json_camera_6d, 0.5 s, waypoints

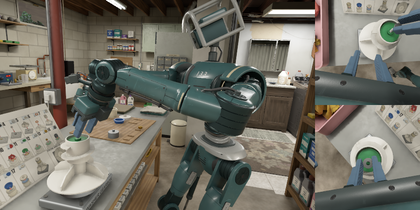R -277 67 706, -33 94 -10, -74 -19 65, 21. L -218 76 597, -48 77 41, 45 -18 87, 34. Base. Camera 507, 5 -97 -22
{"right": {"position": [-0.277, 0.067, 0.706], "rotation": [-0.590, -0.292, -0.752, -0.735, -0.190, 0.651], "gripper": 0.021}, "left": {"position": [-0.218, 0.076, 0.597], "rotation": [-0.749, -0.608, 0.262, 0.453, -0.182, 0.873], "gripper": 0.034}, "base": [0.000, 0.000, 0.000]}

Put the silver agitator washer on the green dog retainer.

{"right": {"position": [-0.281, 0.081, 0.706], "rotation": [-0.591, -0.293, -0.751, -0.735, -0.188, 0.652], "gripper": 0.000}, "left": {"position": [-0.218, 0.076, 0.597], "rotation": [-0.749, -0.609, 0.262, 0.453, -0.182, 0.873], "gripper": 0.034}, "base": [0.000, 0.000, 0.000]}
